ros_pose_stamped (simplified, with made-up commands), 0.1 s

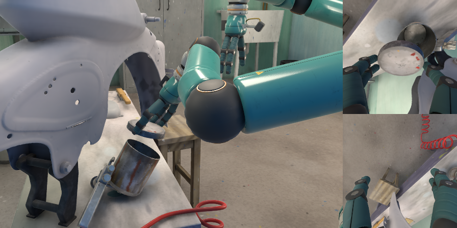R 565 -81 285, 0 0 -100, 0 100 0, 126, tips 0 -75 146, 12 74 147, -12 74 147. L 670 228 165, 55 22 -81, -15 98 16, 95, tips 0 59 146, 12 -54 147, -12 -53 147. Camera 211 856 452, 50 -81 -31, -85 -53 0
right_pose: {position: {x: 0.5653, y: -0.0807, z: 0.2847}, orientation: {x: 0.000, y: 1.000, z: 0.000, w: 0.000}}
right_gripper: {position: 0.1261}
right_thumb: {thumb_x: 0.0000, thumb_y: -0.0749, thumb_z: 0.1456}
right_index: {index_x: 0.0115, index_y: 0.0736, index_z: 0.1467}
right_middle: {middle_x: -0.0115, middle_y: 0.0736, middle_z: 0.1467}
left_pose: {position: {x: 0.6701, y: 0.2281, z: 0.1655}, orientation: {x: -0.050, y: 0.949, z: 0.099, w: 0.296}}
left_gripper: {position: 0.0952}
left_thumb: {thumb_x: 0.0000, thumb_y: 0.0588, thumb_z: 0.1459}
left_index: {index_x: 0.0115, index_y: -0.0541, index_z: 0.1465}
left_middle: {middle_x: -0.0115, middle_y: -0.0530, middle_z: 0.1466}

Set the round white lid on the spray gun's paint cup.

right_pose: {position: {x: 0.5653, y: -0.0807, z: 0.2845}, orientation: {x: 0.000, y: 1.000, z: 0.000, w: 0.000}}
left_pose: {position: {x: 0.6536, y: 0.2473, z: 0.1626}, orientation: {x: -0.048, y: 0.946, z: 0.107, w: 0.301}}
left_gripper: {position: 0.0804}
left_thumb: {thumb_x: 0.0000, thumb_y: 0.0523, thumb_z: 0.1463}
left_index: {index_x: 0.0115, index_y: -0.0489, index_z: 0.1468}
left_middle: {middle_x: -0.0115, middle_y: -0.0484, middle_z: 0.1469}
